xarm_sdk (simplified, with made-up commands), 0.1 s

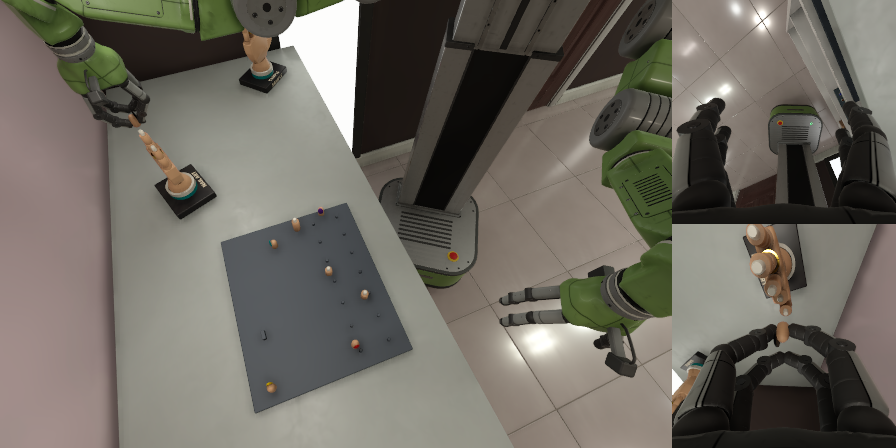R 367 -751 203, -14 -10 -99, 64 -76 -1, 8, tips 18 -13 146, 18 11 146, -18 5 145, -18 -5 145. L 562 105 101, 0 0 -100, 0 -100 0, 126, tips 18 74 147, 18 -74 147, -18 -74 147, -18 74 147. Base. Camera 752 -218 638, -47 -13 -87, -24 97 -1
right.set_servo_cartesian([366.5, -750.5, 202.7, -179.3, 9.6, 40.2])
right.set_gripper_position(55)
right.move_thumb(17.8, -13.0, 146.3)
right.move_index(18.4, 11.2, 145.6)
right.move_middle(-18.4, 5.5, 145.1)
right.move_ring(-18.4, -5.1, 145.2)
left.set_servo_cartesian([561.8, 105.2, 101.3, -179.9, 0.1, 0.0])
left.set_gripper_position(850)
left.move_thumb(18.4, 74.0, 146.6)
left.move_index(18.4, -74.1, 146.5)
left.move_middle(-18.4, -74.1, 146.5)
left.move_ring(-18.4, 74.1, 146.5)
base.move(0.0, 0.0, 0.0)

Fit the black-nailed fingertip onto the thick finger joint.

right.set_servo_cartesian([366.8, -753.8, 193.8, -180.3, 9.6, 38.8])
right.set_gripper_position(0)
right.move_thumb(17.9, -0.2, 140.5)
right.move_index(19.4, -7.9, 136.6)
right.move_middle(-18.4, -11.1, 135.9)
right.move_ring(-18.4, 11.4, 136.1)
left.set_servo_cartesian([561.5, 105.5, 101.4, -179.9, 0.1, 0.0])
base.move(0.1, -0.1, 0.0)
